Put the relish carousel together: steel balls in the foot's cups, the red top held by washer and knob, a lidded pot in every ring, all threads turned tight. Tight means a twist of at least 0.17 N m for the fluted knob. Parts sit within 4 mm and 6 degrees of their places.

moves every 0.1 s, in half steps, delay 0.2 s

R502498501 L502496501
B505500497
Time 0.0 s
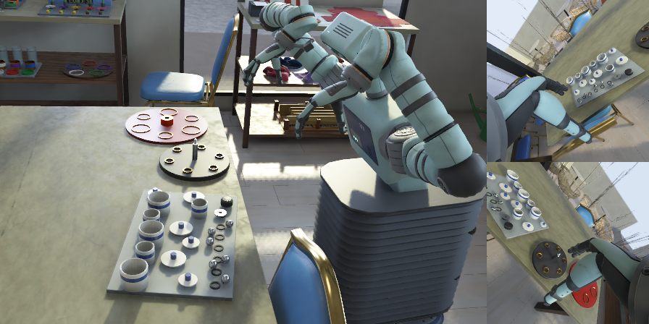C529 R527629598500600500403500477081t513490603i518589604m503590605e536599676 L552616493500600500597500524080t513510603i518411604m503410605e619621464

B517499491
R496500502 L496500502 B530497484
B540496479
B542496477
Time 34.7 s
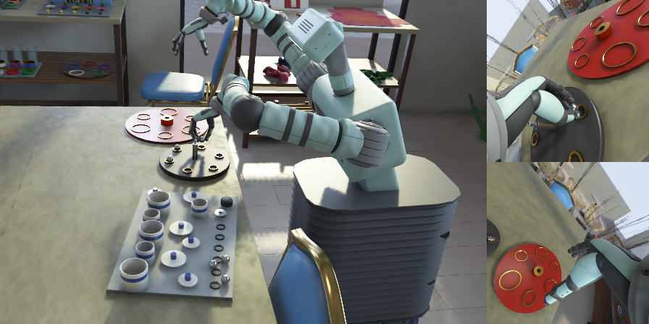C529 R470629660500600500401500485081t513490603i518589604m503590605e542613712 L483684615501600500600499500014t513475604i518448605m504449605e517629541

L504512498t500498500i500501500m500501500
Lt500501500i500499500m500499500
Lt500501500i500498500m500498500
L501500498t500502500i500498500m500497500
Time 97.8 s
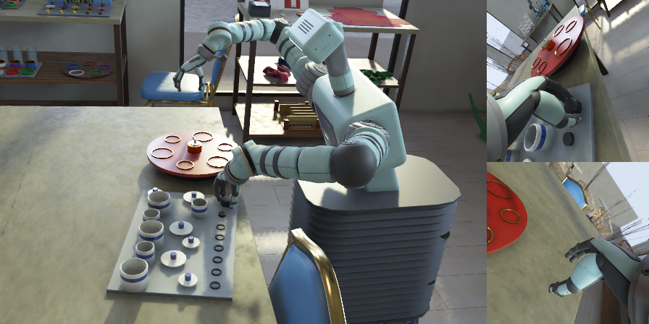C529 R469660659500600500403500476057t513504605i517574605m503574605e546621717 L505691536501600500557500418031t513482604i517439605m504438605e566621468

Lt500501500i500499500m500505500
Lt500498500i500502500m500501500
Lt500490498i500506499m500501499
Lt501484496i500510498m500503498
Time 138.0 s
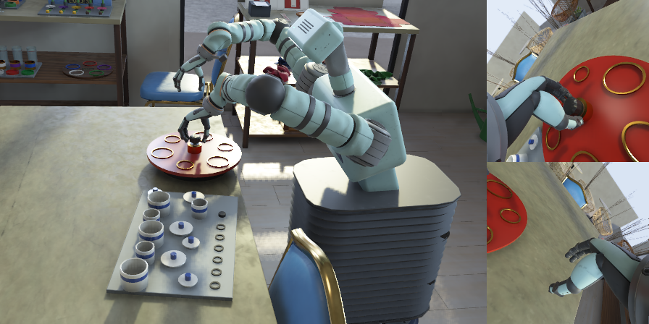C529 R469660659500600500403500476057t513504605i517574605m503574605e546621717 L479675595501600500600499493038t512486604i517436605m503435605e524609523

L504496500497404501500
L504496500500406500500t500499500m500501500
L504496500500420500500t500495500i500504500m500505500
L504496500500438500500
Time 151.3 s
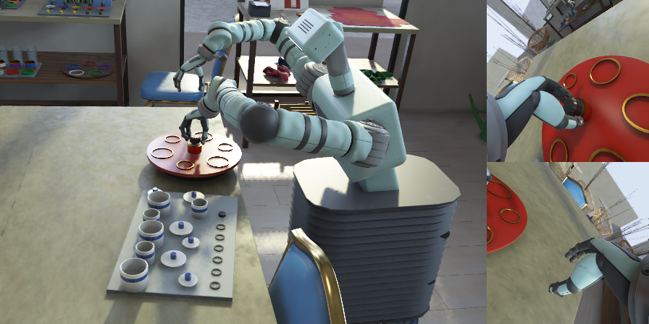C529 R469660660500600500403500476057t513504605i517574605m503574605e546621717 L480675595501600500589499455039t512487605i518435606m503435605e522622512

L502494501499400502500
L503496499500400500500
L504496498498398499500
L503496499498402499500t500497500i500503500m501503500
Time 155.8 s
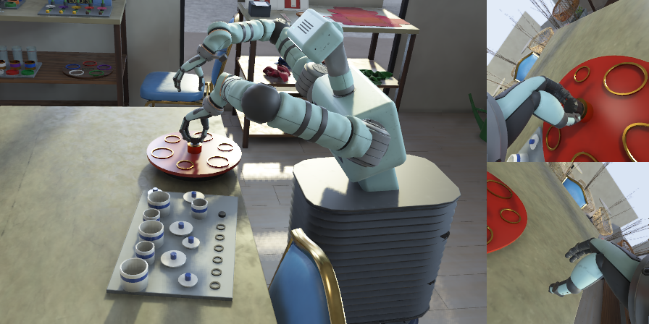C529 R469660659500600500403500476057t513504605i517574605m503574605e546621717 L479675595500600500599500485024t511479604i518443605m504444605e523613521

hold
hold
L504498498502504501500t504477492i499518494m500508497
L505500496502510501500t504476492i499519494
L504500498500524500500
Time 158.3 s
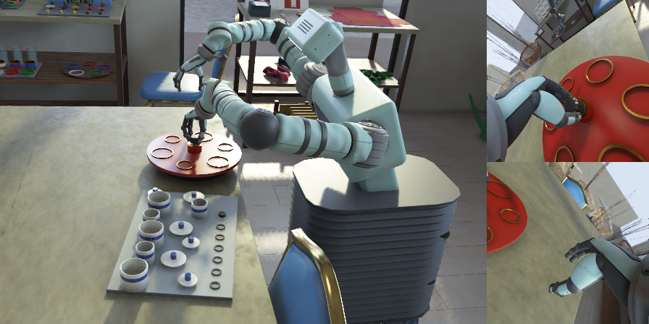C529 R469660659500600500403500476057t513504605i517574605m503574605e546621717 L479675595500600500575500433023t513479604i518442606m503445605e522624510

Lt501501500i500499500m500499500
Lt500501500i500498500m500498500
Lt500501500i500498500m500498500
Lt499503500i500497500m500497500
Lt499507500i500493500m500492500
Lt499506500i500495499
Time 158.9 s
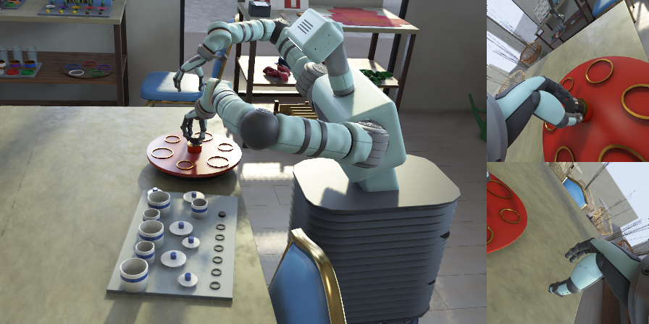C529 R469660659500600500403500476057t513504605i517574605m503574605e546621717 L479675595500600500574500433028t514482605i518439606m503442605e522624510

Lt499503500
hold
hold
hold
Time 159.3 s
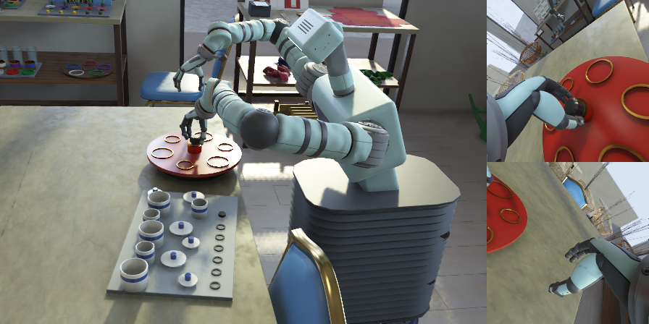C529 R469660659500600500403500476057t513504605i517574605m503574605e546621717 L479675595500600500574500433041t513488605i518434605m503435605e522625510

hold
L504498498500496500500t500498500
L505496499500492500500t500496500i500502500m500503500
L503496499500492500500t500494500i500505500m500505500
L503496499500492500500
L503496499500490500500t500495500i500504500m500505500
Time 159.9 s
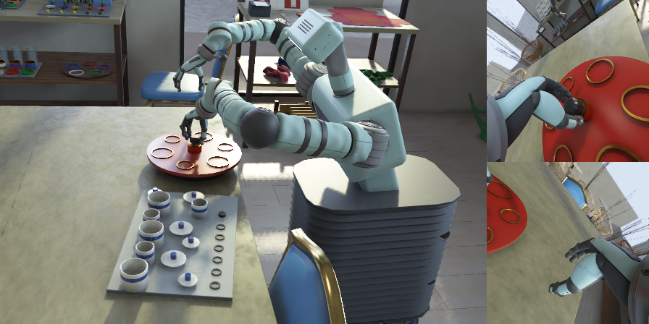C529 R469660659500600500403500476057t513504605i517574605m503574605e546621717 L479675595500600500577500436037t513485605i518435605m503436605e522624510

L503496499500492500500t499496500i500504500m500505500
Lt499496500i500504500m500505500
L504498498502498501500t500501500i500504500m500505500
Lt501495499i500502500m501501500
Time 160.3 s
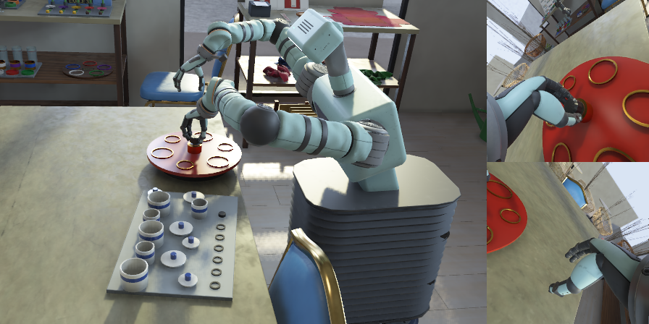C529 R469660659500600500403500476057t513504605i517574605m503574605e546621717 L479675595500600500580500441027t513481605i518440605m503442605e522623511

Lt501487497i500506499m501503499
Lt502479494i500511497m501506497
L503500499500504500500t503471489i499518494m500510496
L503500499500510500500t504469487i499521493m500512495
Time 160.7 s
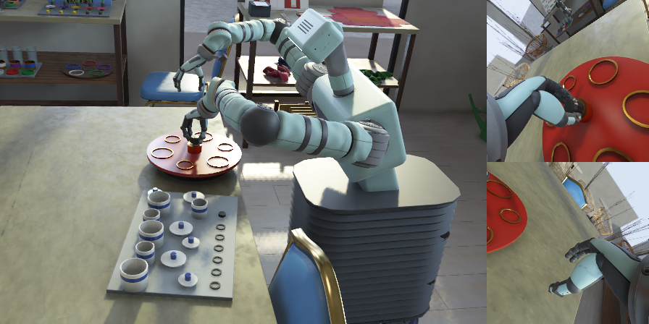C529 R469660659500600500403500476057t513504605i517574605m503574605e546621717 L479675595500600501581501441025t513479604i518441605m504442606e522623511

L503500499500524500500t504468486i499521492m500512495
L503500499500540500500
L503500499500558500500m501511496
L503500499500568500500t501469486i499522492
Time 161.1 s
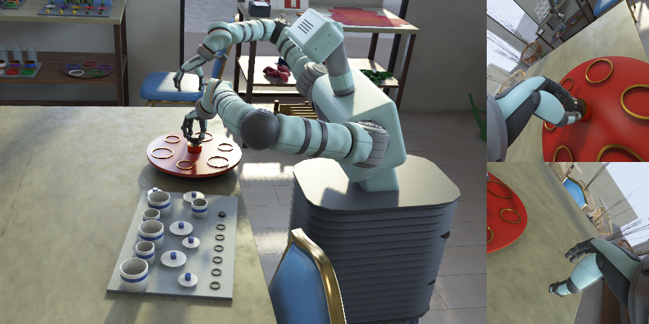C529 R469660659500600500403500476057t513504605i517574605m503574605e546621717 L479675595500600501572501431023t514478604i517441605m502444605e522625509

L504500500500562500500
L504498500500548500500t496470487
L506498501500528500500
hold
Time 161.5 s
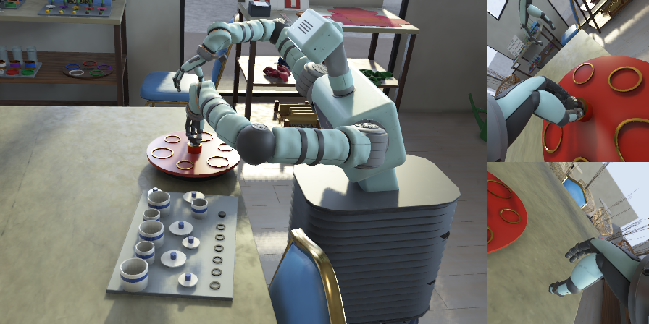C529 R469660659500600500403500476057t513504605i517574605m503574605e546621717 L479675595500600500535500406021t520477604i515441605m502445604e521633508

Lt493470487i502523492
hold
L503496499500500500500t491470487
hold
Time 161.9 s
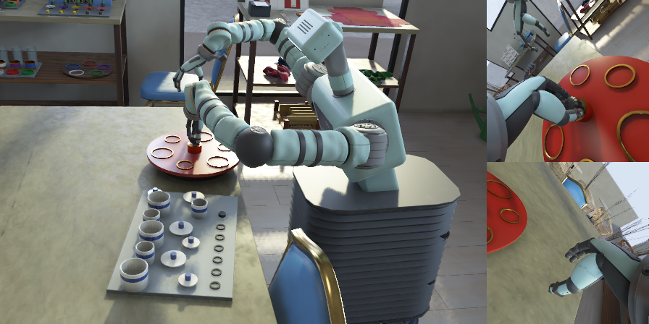C529 R469660659500600500403500476057t513504605i517574605m503574605e546621717 L479675595500600500529500404021t520477604i516441605m502446604e520635509

hold
Lt491469486i500522492
L503496499500500500500
Lt490469486
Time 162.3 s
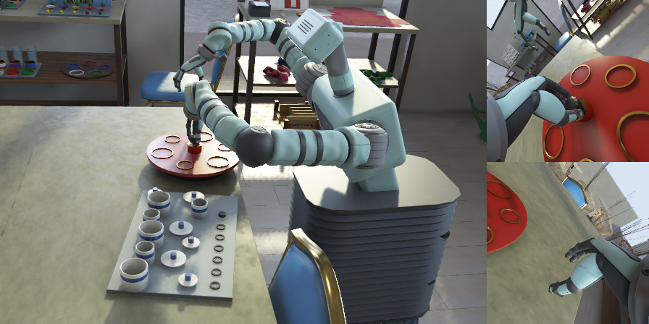C529 R469660659500600500403500476057t513504605i517574605m503574605e546621717 L479675595500600500529500404021t519477604i517441605m502445604e520635509

hold
hold
L503496499500500500500
hold
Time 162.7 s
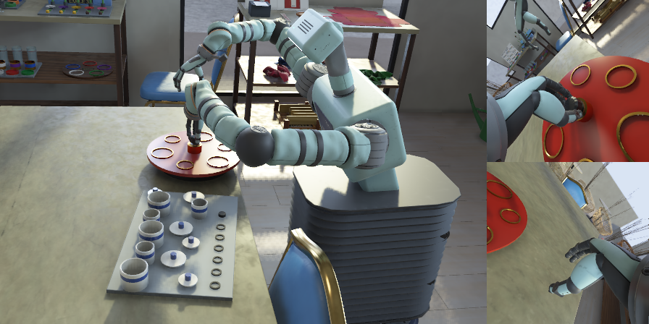C529 R469660659500600500403500476057t513504605i517574605m503574605e546621717 L479675595500600500530500405021t517477604i518441605m502445605e520635509

Lt490469486m502510496
hold
hold
Lt496482494i499512497m501506498
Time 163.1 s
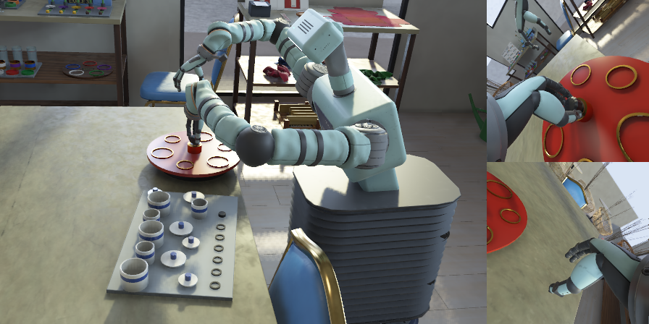C529 R469660659500600500403500476057t513504605i517574605m503574605e546621717 L479675595501600500531500405022t516477604i518441605m503445605e520635509

Lt500498500i500501500m500501500
Lt500501500i500499500m500499500
Lt499501500i500499500
L504498498t498501500i500498500m500498500
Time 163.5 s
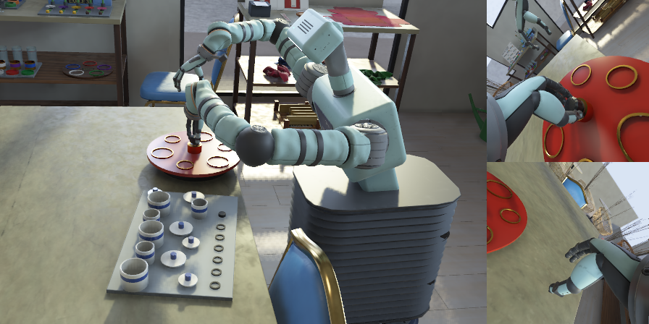C529 R469660660500600500403500476057t513504605i517574605m503574605e546621717 L479675595500600500531500405024t518479605i518440605m503444605e520635509

Lt498502500i500498500m500497500
Lt497509500i500492500m500490500
Lt497508500i500493500m501489500
Lt497505500i500497500m501493500
Li500501500m501499500
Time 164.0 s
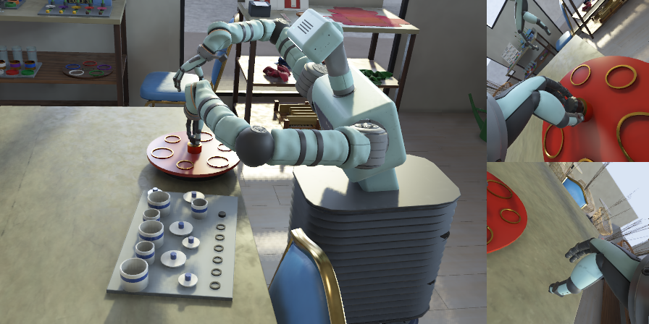C529 R469660659500600500403500476057t513504605i517574605m503574605e546621717 L479675595501600500530500405037t516485605i518434605m503437605e520635509

Li500502500m500501500
hold
hold
L504496500500496500500t499498500i500502500m500502500
L504496500502492501500t500496500i499503500m500501500
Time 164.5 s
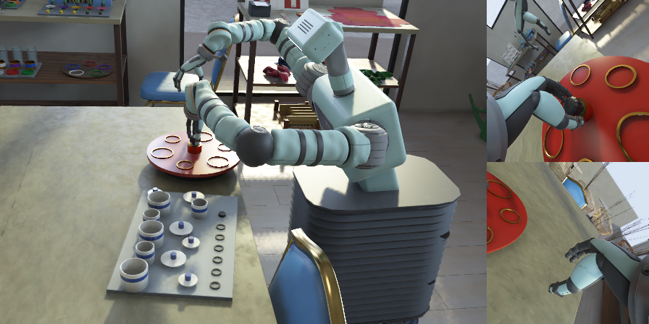C529 R469660659500600500403500476057t513504605i517574605m503574605e546621717 L479675595501600500530500405042t513488605i518434605m503434605e520635509

L504496500502492501500t500498500m500502500
L504496498500492500500t500495500i500505500m500505500
L504496498500490500500t500495500i500505500
L503496499499492502500t500495500i500505500m500505500
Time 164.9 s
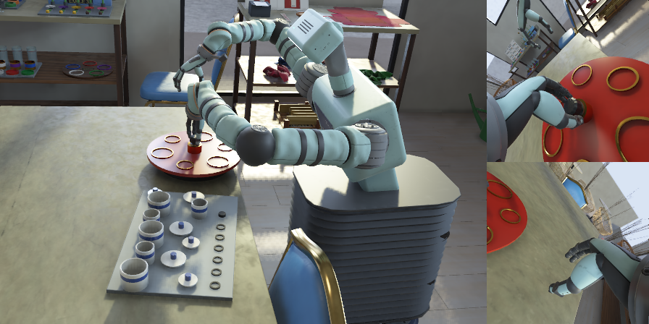C529 R469660659500600500403500476057t513504605i517574605m503574605e546621717 L479675595500600501535501406037t513485605i517436605m503436605e521634508

L503496499500496500500t500495500i500501500m500505500
L503498499500498500500t500495500m500505500
Lt500498500i500502500m500501500
Lt500491498i500508499m500502499
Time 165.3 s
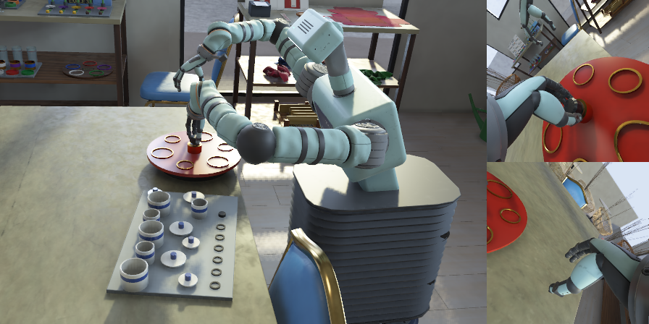C529 R469660660500600500403500476057t513504605i517574605m503574605e546621717 L479675595500600501540500408027t513480605i518440606m503441605e521633508

Lt501484495i500512497m500504498
Lt501483495m500505498
Lt501483495i499512497m500506498
Lt501486496i499510498
Lm501505499
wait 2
L503500499500504500500t501479494i499514496m500507498
L503502499500510500500t502476492i499516495m500508497
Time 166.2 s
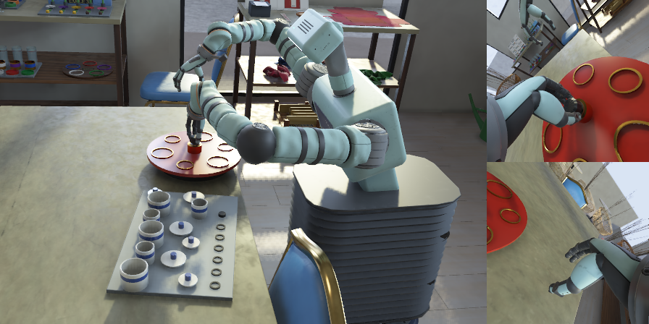C529 R469660659500600500403500476057t513504605i517574605m503574605e546621717 L479675595500600500540500408024t513479604i518442606m504442605e521633508

L503500499500524500500t502474491i499517494m500509497
L503500499500540500500t502471489i499519494m501509497
L504500498500556500500t502468486i499521492m501510496
L504500498500568500500t500467485i499522491
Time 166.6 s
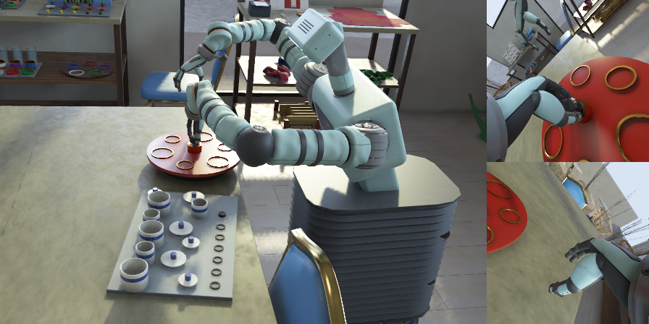C529 R469660659500600500403500476057t513504605i517574605m503574605e546621717 L479675595500600500527500404023t515479605i518442605m503443605e520635509

L505500499500562500500m501510496
L505500499500550500500t494469486i502524491m501509497
L507498500500530500500t491470487
hold
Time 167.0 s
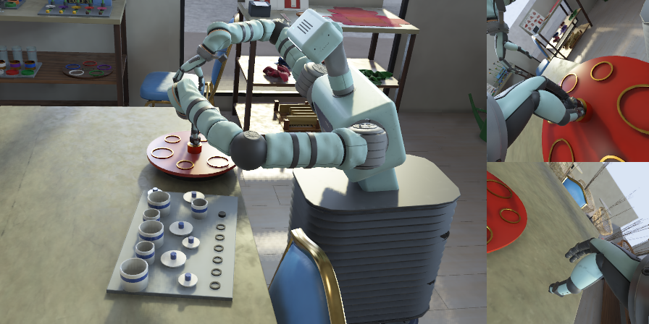C529 R469660660500600500403500476057t513504605i517574605m503574605e546621717 L479675595500600500484501401020t523476604i513441605m502445604e518641515

Lt488469486
hold
L504496498500500500500
Lt487469486i497522492
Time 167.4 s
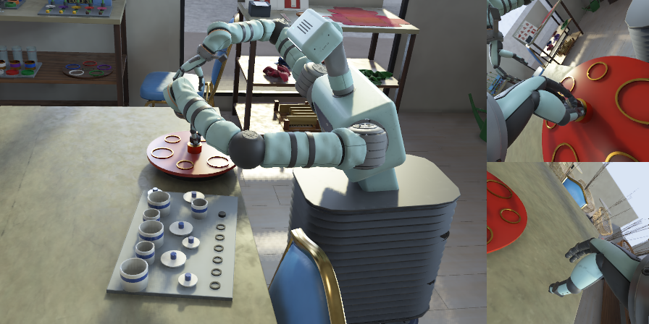C529 R469660659500600500403500476057t513504605i517574605m503574605e546621717 L479675595500600501477501403020t522476604i520443605m502446604e517642518

hold
hold
Lt491472488i499520493m502508497
Lt495489497i500509498m501503499
Lt500501500i501500500m500499500
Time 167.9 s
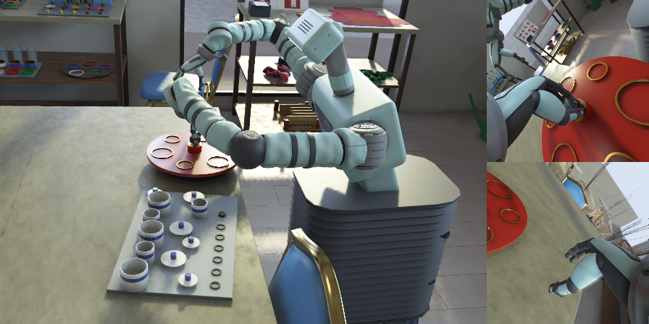C529 R469660659500600500403500476057t513504605i517574605m503574605e546621717 L479675595500600501478501403020t521476604i518442605m502445605e517642517

Li500499500
Lt499501500i500499500m500498500
Lt498502500i500499500m500497500
Lt498505500i500496500m500495500
Lt493510500i500493499m501489500
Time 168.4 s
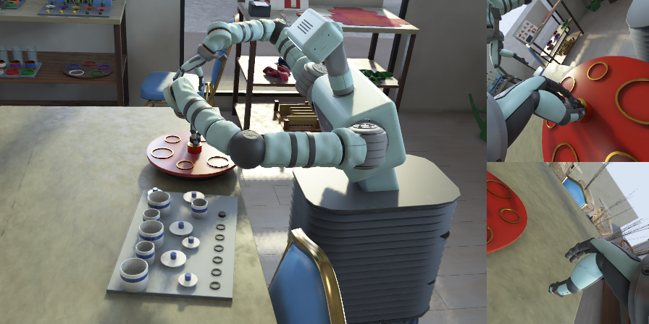C529 R469660660500600500403500476057t513504605i517574605m503574605e546621717 L479675595500600501477501403024t523479604i518439606m502444605e517642518

Lt492508500i500495499m501491500
Li499498500m501495501
Lt496501500m501500500
Lm501501500
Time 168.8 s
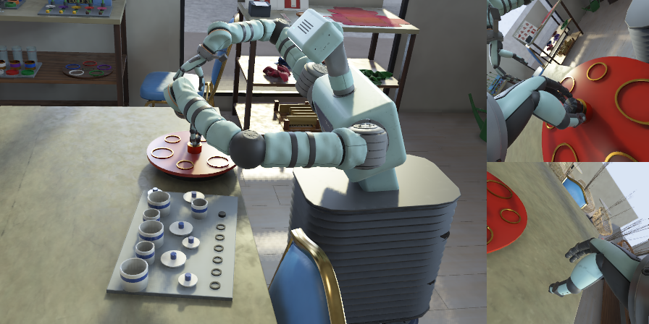C529 R469660659500600500403500476057t513504605i517574605m503574605e546621717 L479675595501600501477501403040t517486604i518434605m502434605e517642518

hold
hold
L504474493
L506452483500496500500
L506456459500484500500
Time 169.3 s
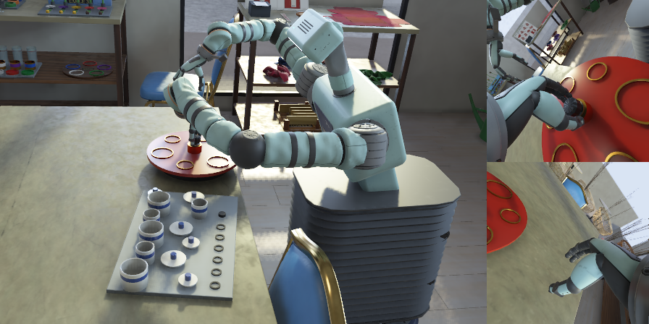C529 R469660659500600500403500476057t513504605i517574605m503574605e546621717 L479675595501600501477501403041t514488604i517434606m503434605e517642518

L506472436500470500500t499497501i500503500m500502501
L506486431500466500500t499495501i500505500m500504501
L507496439500464500500t499495500i500506500m500505500
L505502445500464500500t500495500i500506500m500506500
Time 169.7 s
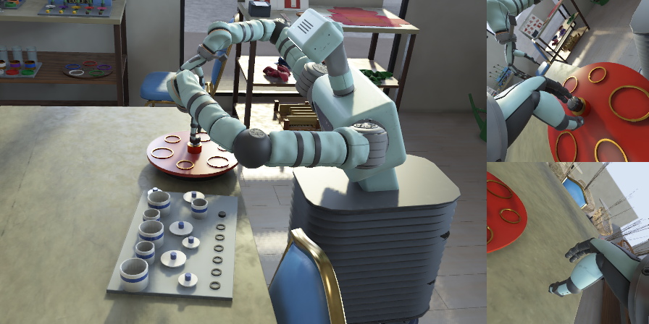C529 R469660660500600500403500476057t513504605i517574605m503574605e546621717 L480667587500600501489501401040t513487604i517434606m503435605e520637509

L505504449500464500500t500495499i500503499m500502499
L505504449500464500500t501485497i500509498m500505499
L505504449500464500500t500499500i500502500m500501500e531488456
L504506451500464500500t501491498i500507499m500505499e530488462
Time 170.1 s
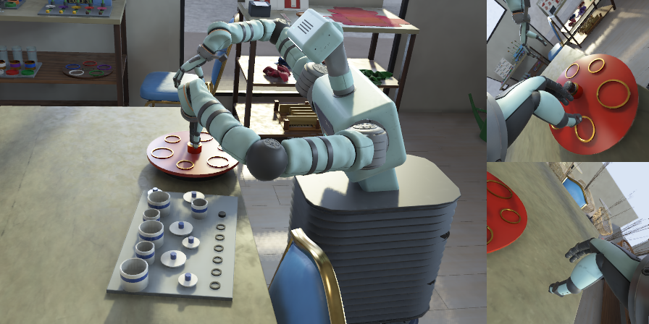C529 R469660659500600500403500476057t513504605i517574605m503574605e546621717 L481668575500600501517501401027t513481605i517441605m504440605e528636494

L506506452500464500500t500505501i500496501m500499500e531492465
L507504450501464498500e532490466
L505504449501464498500m500498501
L504506447498464499500
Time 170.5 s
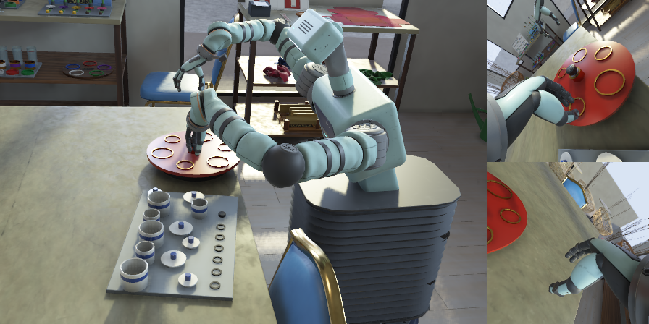C529 R469660659500600500403500476057t513504605i517574605m503574605e546621717 L482670564499600501544501410015t513473603i517447605m504444605e536633484

L505508442498466499500
L506512436500466500500
L506518436499468502500
L505526454500478500500
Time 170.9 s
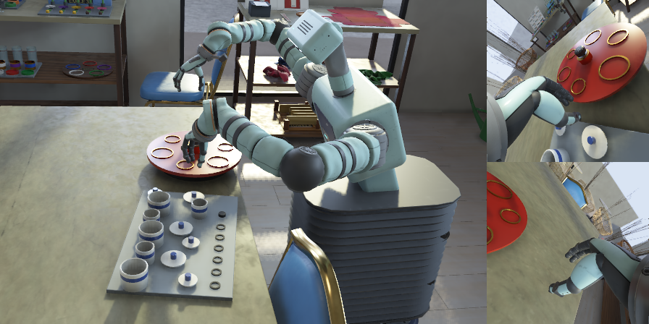C529 R469660659500600500403500476057t513504605i517574605m503574605e546621717 L483672552500600501567500426024t513479604i517442605m504442605e545631477

L504528474500490500500
L502518489
hold
hold
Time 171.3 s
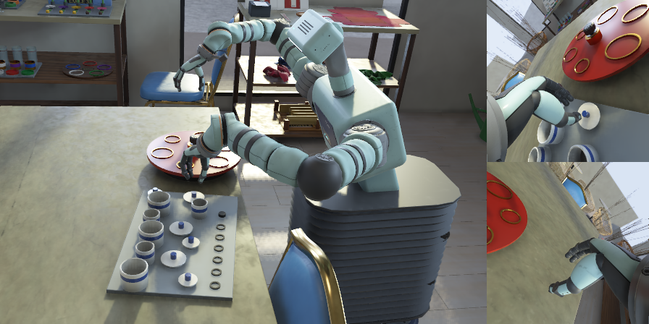C529 R469660659500600500403500476057t513504605i517574605m503574605e546621717 L484678541500600501579501438024t513479604i517442605m504442606e552632471

hold
hold
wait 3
L502522501498500499500
L502544501t500497500i500503500m500503500
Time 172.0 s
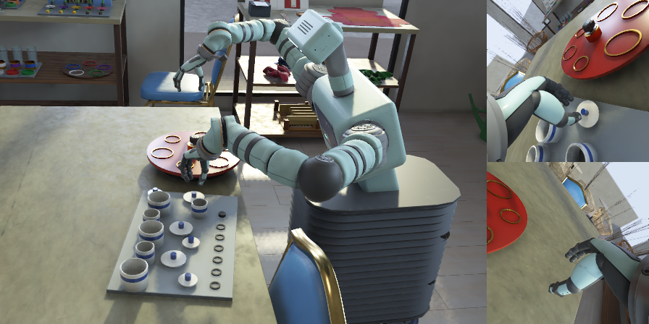C529 R469660659500600500403500476057t513504605i517574605m503574605e546621717 L484678541500600501579501438024t513479604i517442605m504442606e552632471

L500544500t500498500i500502500m500501500
L501534498t500493499i500505499m500503499
L503518499t499500500i500501500m500501500
Lt500497499i500503499m500502499
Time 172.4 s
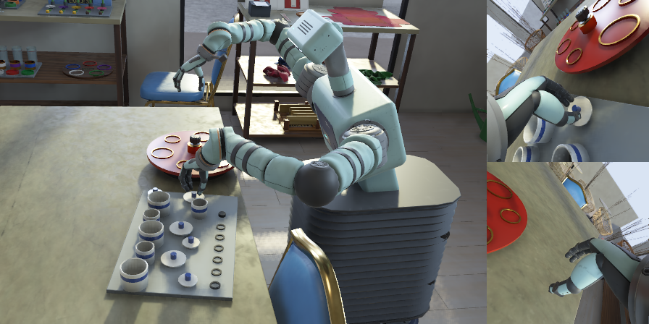C529 R469660659500600500403500476057t513504605i517574605m503574605e546621717 L483687541500600500579500438020t513477604i517444605m504443605e551636472

Lt500500501i500501500m500502500
Lt500499500m500501500
Lt500495499i500503500m500502500
Lt500497500i500503500m500504500
Lt500497500i500504500m500504500
Lt500503500i500500501m500504500
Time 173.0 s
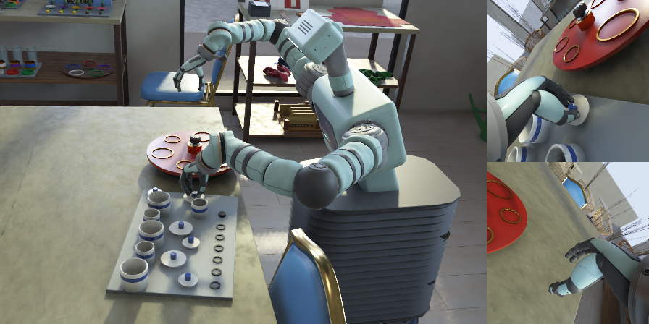C529 R469660659500600500403500476057t513504605i517574605m503574605e546621717 L483689541500600500579500438014t513473604i517447605m504446605e550637471

Lt500503500i500498500m500505500
hold
Lm500505500
Lm500505500
